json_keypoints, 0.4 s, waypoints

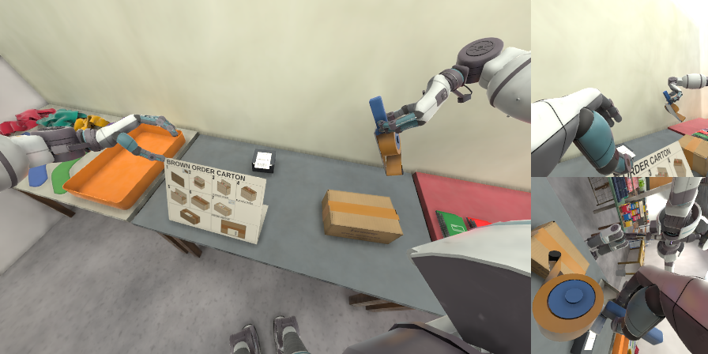R 523 -546 403, 49 51 -71, -75 66 -4, 16, tips 21 38 154, 30 75 154, 6 73 150. L 630 186 378, -19 -76 -62, -65 58 -50, 70, tips 21 -13 153, 30 -103 154, 6 -103 155. Base. Head -14 52. Camera 116 -19 771, 60 -15 -78, -25 -97 0
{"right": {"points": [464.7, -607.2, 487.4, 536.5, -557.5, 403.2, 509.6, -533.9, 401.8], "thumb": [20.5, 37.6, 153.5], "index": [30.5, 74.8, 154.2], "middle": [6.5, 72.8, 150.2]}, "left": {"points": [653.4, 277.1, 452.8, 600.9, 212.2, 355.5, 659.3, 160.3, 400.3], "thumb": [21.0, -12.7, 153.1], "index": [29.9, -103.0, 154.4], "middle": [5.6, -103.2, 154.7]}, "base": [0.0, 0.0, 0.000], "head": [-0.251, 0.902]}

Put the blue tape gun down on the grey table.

{"right": {"points": [469.0, -638.2, 388.8, 534.7, -585.0, 303.1, 519.5, -571.6, 302.1], "thumb": [13.8, 64.4, 144.0], "index": [30.2, 63.1, 150.0], "middle": [6.9, 61.0, 145.6]}, "left": {"points": [653.3, 277.4, 452.7, 600.4, 212.8, 355.3, 659.4, 160.3, 400.6], "thumb": [20.7, -12.3, 153.2], "index": [29.9, -102.7, 154.5], "middle": [5.6, -103.0, 154.7]}, "base": [0.1, 0.1, 0.000], "head": [-0.253, 0.902]}
